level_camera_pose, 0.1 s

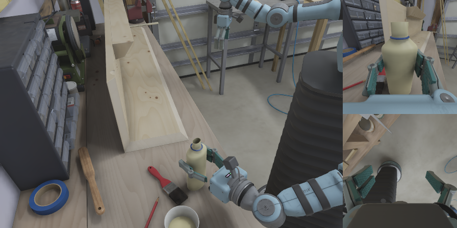R 225 509 1183, 0 100 0, 44 0 90, 120. L 32 529 465, -64 9 76, 77 0 64, 65. Camera 1635, -4 62 78, 100 6 0
R556627546500600500544500590120 L508632366436509576577500564065

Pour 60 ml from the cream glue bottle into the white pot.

L508630366436508576577498564062
